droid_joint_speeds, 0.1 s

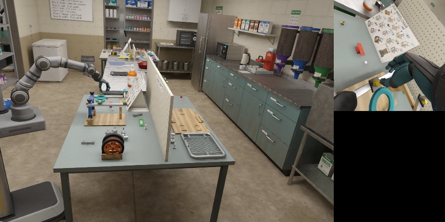R joints 6 30 0 77 10 37 -17, 629 -23 211, 0 0 -100, 100 9 0, 28, tips 13 19 105, 18 59 105, 3 60 105. Torso joints 582. Base. Camera -45 -1762 831, 56 74 -38, 82 -57 8

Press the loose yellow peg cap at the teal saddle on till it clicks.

[0.01, 0.02, 0.01, 0.05, 0.01, -0.07, -0.02, 0.65, 0.000, 0.000, 0.000, 0.000, 0.000, 0.000, 0.000, 0.000, 0.000, -0.001, 0.000, 0.000, 0.00]
